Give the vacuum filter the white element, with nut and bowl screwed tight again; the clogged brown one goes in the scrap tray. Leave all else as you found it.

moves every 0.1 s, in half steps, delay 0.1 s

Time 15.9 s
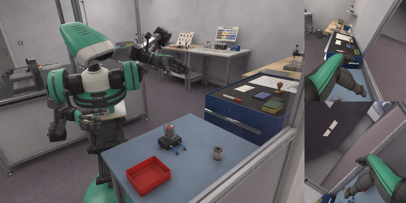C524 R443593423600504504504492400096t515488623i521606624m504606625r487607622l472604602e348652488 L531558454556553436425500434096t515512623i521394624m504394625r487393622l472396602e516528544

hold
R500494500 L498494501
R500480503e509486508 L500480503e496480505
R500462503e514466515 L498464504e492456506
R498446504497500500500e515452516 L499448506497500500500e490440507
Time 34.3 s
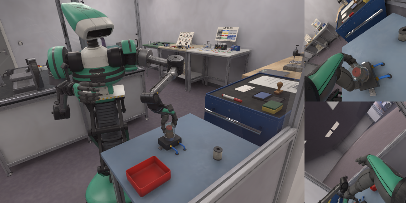C524 R443566436600505504504492400096t515488623i521606624m504606625r487607622l472604602e353624507 L516630450500600500429500429052t515487625i524420625m506422625r490457556l478458551e532564506

L501500502500586500500t500502500i500497500m500498500
L501500502499612498500t500508499i500493500m500493500r500501502l500501501
L501500502497618500500t500506500m500494500r500502506l501502506e533476570
L501498502497618500500t500503500i500498500m500497500r500501505l500501504
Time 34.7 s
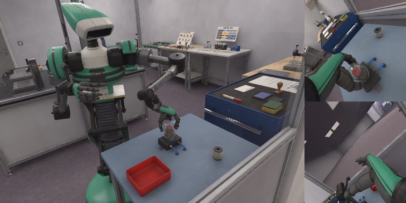C524 R443566436600504504504492400096t515488623i521606624m504606625r487607622l472604602e353624507 L517630450500600500402500480062t515492624i524414625m506416625r490458557l478459551e535562512

L501498502497618500500t500499500i500502500r500501503l500501503
L503498500497618500500r500500502l500500502
L503500500497618500500t500498500r500500502
L500498500497616500500r500500502l501500502
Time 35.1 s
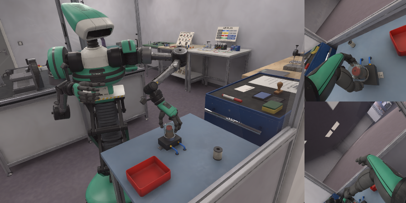C524 R443566436600504504504492400096t515488623i521606624m504606625r487607622l472604602e353624506 L517630450500600501419499559063t515493624i524415625m506415625r490459562l478460556e541558531

L501498502497614500500r500500502
L502496499496604501500r500500502l500500502
L503498498497590502500r500500502l500500502
L503498498497582502500
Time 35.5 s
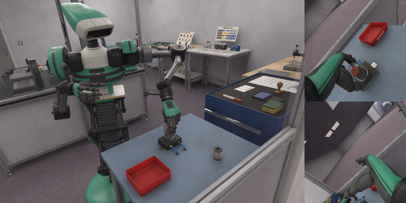C524 R443566436600505504504492400096t515488623i521606624m504606625r487607622l472604602e353624506 L517630450501600501482499598062t515492624i524415625m506415625r490459565l478460559e542556549

L503498498497578502500r500501501
L505496496497576502500
L505498496498576501500
L502498496498580501500
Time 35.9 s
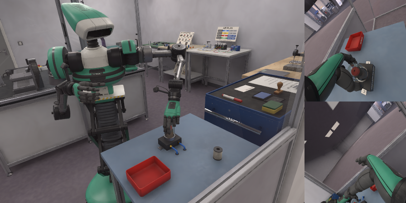C524 R443566436600505504504492400096t515488623i521606624m504606625r487607622l472604602e353624506 L517630450500600501536499593062t515492624i524415625m506415625r490460566l478461560e542555551

L499498496498586501500
L499498496497594500500e502504433
L498500497497606500500
L499498496497614500500
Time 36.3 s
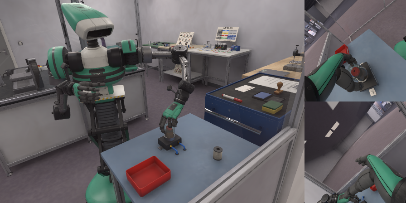C524 R443566436600505504504492400096t515488623i521606624m504606625r487607622l472604602e353624506 L517630450500600500584500555062t515492624i524415625m506415625r490460566l478461560e542557541

L498502497500618500500
L498500497500618500500e472508391
L497502500500618497500
L499500498500618497500
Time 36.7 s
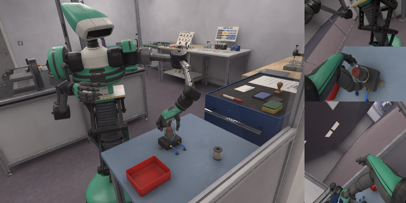C524 R443566436600505504504492400096t515488623i521606624m504606625r487607622l472604602e353624507 L517630449499600499597501476062t515492624i524415625m506415625r490460566l478461560e539559521

L497502500500618497500e460502415
L497502500500598497500
L500500500500554497500
hold
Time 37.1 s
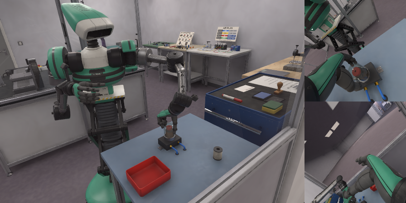C524 R443567436600505504504492400096t515488623i521606624m504606625r487607622l472604602e353625506 L516630449499600500557500418062t515492624i524415625m506415625r490460566l478461560e532559505

hold
hold
hold
L499502498500508497500t500497500i500502500m500502500
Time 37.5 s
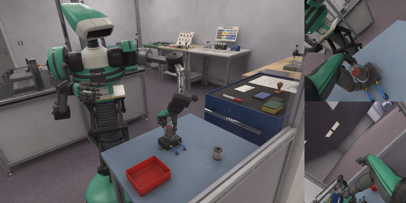C524 R443566436600505504504492400096t515488623i521606624m504606625r487607622l472604602e353625506 L517630449499600500555500416062t515492624i524415625m506415625r490460566l478461560e531559504

L499502498499516498500t500492500i500508500m500508500
L500500500500518500500t500497500i500502500m500501500
L501498502500516500500t500488499i499506500m500505499r500500499l501500499
L503500500500514500500t501479497i499510499m500509498r500500497l501500497
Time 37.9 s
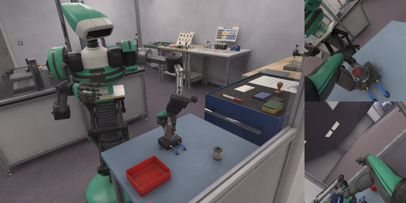C524 R443566436600504504504492400096t515488623i521606624m504606625r487607622l472604602e353625506 L517630449500600500547500412053t515487624i524419625m506419625r490460566l478461560e531559503

L500500500500504500500t502472494i499514498m499513497
L500500500500460500500i499514498r500500497l501500497
L501498502500414500500t502472493i499517497m500514496r500500497e524498542
L504496502500386500500m500514497l500500498
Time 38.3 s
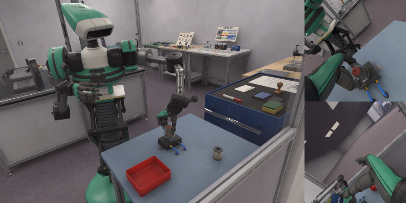C524 R443566436600504504504492400096t515488623i521606624m504606625r487607622l472604602e353625506 L517630448500600500558500419048t515484624i524420625m506421625r490460562l479460556e531559504

L502494503501382502500r500500497l500500498
L502494503501380502500l500500498
L501492502501380502500r500499497l500499498e534488605
L502492503501380502500e528480609
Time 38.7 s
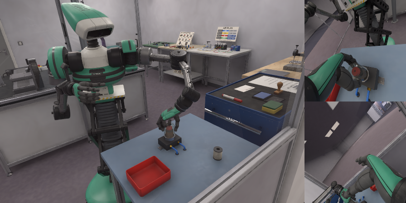C524 R443567436600505504504492400096t515488623i521606624m504606625r487607622l472604602e353624507 L517630449501600500599499487048t514484624i524421625m507421625r490460559l479460553e538559518

L501492504500382503500
L501490504498386501500t505472493r500499499l500499498
L501490504498392501500
L498490504498402501500
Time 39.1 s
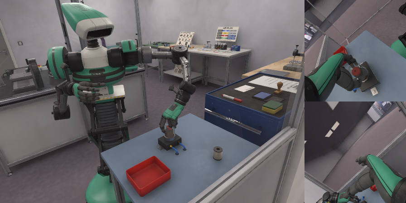C524 R443566436600505504504492400096t515488623i521606624m504606625r487607622l472604602e353624506 L518630449501600501578499563048t514483624i525420625m507421625r490459557l478459551e542556539

L498490504498414501500r499499499
L498490504500422500500
L496490505500424500500
L495490504500424500500
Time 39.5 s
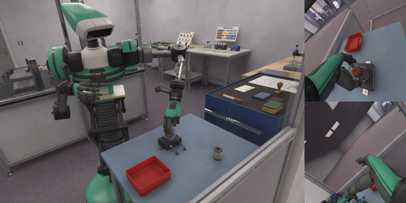C524 R443566436600505504504492400096t515488623i521606624m504606625r487607622l472604602e353624506 L518630449500600502529499596048t515483624i524420625m506421625r490458556l478459551e542555550

L495490504499424498500
L495492504499418498500
L494492502499408498500
L494492502500398500500
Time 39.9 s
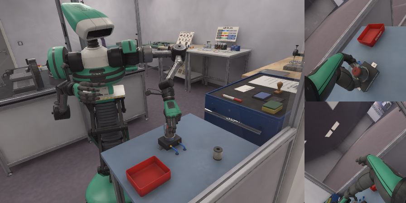C524 R443566436600505504504492400096t515488623i521606624m504606625r487607622l472604602e353624506 L518630450500600501473499596048t515483624i525420625m507421625r490458556l478459551e542555550

L496492501500388500500e499508410
L494492499502384499500
L496492498502382499500
L496494498502380499500
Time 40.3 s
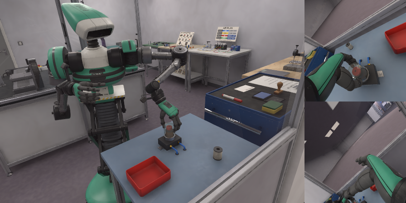C524 R443566436600505504504492400096t515488623i521606624m504606625r487607622l472604602e353625506 L517630450499600500414500550048t516484624i525420625m507421625r490458556l478459551e542557535

L496494498503380500500e469516396
L498494497504380499500
L499494498503380500500e465518424
L499494498503394500500
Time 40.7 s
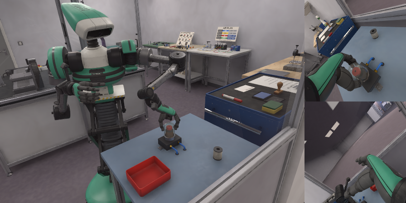C524 R443566436600505504504492400096t515488623i521606624m504606625r487607622l472604602e353624507 L517629450500600500405500470048t515484624i524421625m506422625r490458556l478459551e536561514

L499494498502436499500
L500494500502476499500
hold
hold
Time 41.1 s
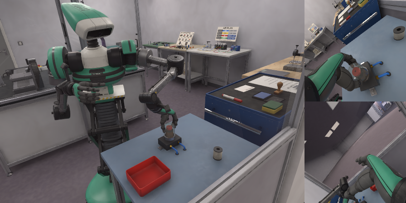C524 R443566436600505504504492400096t515488623i521606624m504606625r487607622l472604602e353624507 L516629449500600500423500436048t515484624i524421625m506422625r490458556l478459551e532564507

L500496500500492500500t503480497i498510499m500509498r500499500
L500500500500486500500t501495500i500502500m500502500r500499500
L500500500500484500500t500501500i500499500m500499500r500501500
L500500500500496500500t500501500i500499500m500499500r500501500
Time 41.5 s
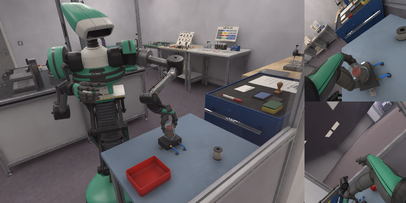C524 R443566436600505504504492400096t515488623i521606624m504606625r487607622l472604602e353624507 L516629449501600500428501431050t515486625i524420625m506421625r490457556l478459551e532564506

L500500500498538501500t500501500i500498500m500498500e511488514
L501500502498586501500t501502500i500498500m500498500
L502500503499612498500t500507500i500493500m500493500r500501502l500501501
L501500504499618498500t500506500i500494500r500502503l501502505
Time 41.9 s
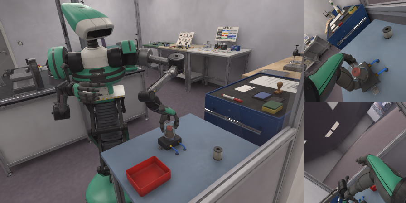C524 R443567436600505504504492400096t515488623i521606624m504606625r487607622l472604602e353625506 L517630449500600500408500461055t515488625i524417625m506418625r490458556l478459551e534562509

L500498503499616498500t500503500i500498500m500497500r500501506l500501504e534476585
L501498502497616500500i499502500m500501500r500500504l500501503
L500498500498618501500t500499500r500500502l501501504
L501500502498618501500r500500502l501501504
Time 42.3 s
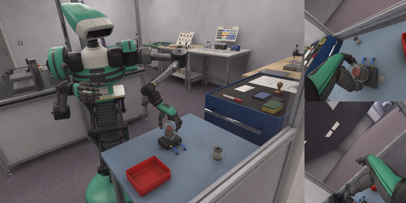C524 R443566436600504504504492400096t515488623i521606624m504606625r487607622l472604602e353625506 L517630450500600500409500541063t515493625i524414625m506414625r490460562l478461555e540558525

L501498502497618500500r500500502
L503498500497614500500r500500502
L503498500497604500500r500500502
L503498498497590502500r500500502l500500501
